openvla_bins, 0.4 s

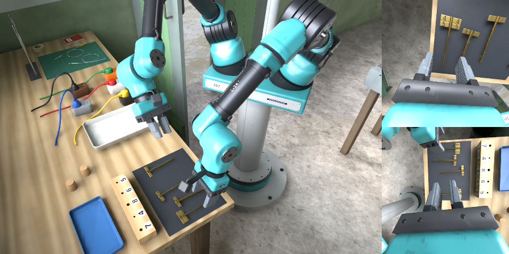R -85 14 821, 39 91 17, -78 42 -47, 20. L 39 195 810, -20 80 57, -52 -58 63, 50. Camera 757, -3 -73 -69

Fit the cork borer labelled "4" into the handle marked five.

128 128 128 128 128 128 54 152 96 118 128 128 128 136
